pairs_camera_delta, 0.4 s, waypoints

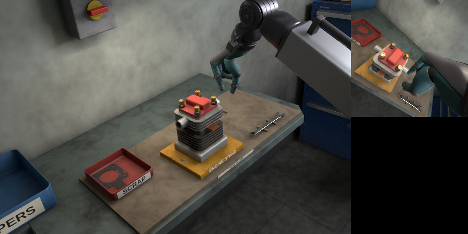R 140 -80 942, 18 88 45, -66 -22 71, 8, tips 15 29 122, 15 67 123, 6 37 86, -9 31 78, -18 32 70. Base. Camera 658, -11 -85 -52

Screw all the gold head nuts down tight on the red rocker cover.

position x=+6 y=-1 z=+0 rotation rx=-1.4 ry=+0.8 rz=-1.0 grip=+1 thumb thumb_x=+0 thumb_y=+0 thumb_z=+0 index index_x=+0 index_y=+0 index_z=+0 middle middle_x=+0 middle_y=+0 middle_z=+0 ring ring_x=+0 ring_y=+0 ring_z=+0 little little_x=+0 little_y=+0 little_z=+1 | base forward=+0 left=+0 turn_left=+0.0
